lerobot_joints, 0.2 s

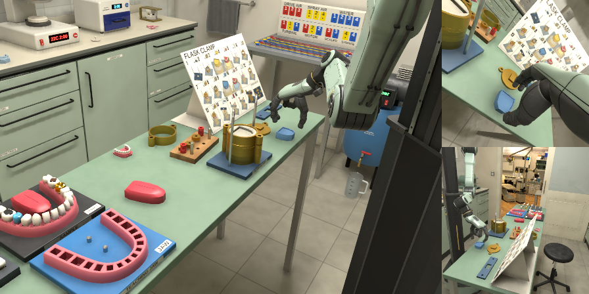R joints 115 21 76 32 -76 -71, -62 -575 918, -9 -9 -99, 66 -75 0, 72, tips 19 11 149, 31 102 150, 8 102 150, -13 48 80. Torso joints 796. Base. Camera 567 557 1489, -28 -83 -48, -95 29 6
{"j1.pos": 114.5, "j2.pos": 20.6, "j3.pos": 76.5, "j4.pos": 31.8, "j5.pos": -76.2, "j6.pos": -70.6, "grip.pos": 62, "thumb_x.pos": 19.4, "thumb_y.pos": 11.0, "thumb_z.pos": 148.8, "index_x.pos": 30.5, "index_y.pos": 101.8, "index_z.pos": 149.9, "middle_x.pos": 8.4, "middle_y.pos": 101.9, "middle_z.pos": 149.7, "ring_x.pos": -13.4, "ring_y.pos": 48.2, "ring_z.pos": 79.7, "t1.pos": 796.3, "forward.pos": 0.0, "left.pos": 0.0, "turn_left.pos": 0.0}

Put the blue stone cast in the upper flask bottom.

{"j1.pos": 114.5, "j2.pos": 20.5, "j3.pos": 74.8, "j4.pos": 31.9, "j5.pos": -74.2, "j6.pos": -71.8, "grip.pos": 63, "thumb_x.pos": 19.6, "thumb_y.pos": 11.0, "thumb_z.pos": 148.7, "index_x.pos": 30.5, "index_y.pos": 102.0, "index_z.pos": 149.9, "middle_x.pos": 8.3, "middle_y.pos": 101.5, "middle_z.pos": 150.2, "ring_x.pos": -13.4, "ring_y.pos": 48.2, "ring_z.pos": 79.8, "t1.pos": 796.3, "forward.pos": 0.1, "left.pos": 0.0, "turn_left.pos": 0.0}
